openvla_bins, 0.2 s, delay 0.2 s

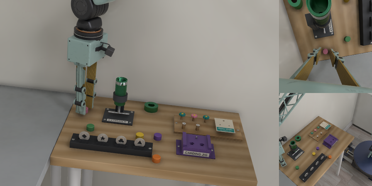R -181 36 1474, -10 89 44, -39 37 -84, 40. Camera 734, 10 -89 -44

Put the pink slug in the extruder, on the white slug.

128 128 128 128 127 128 30
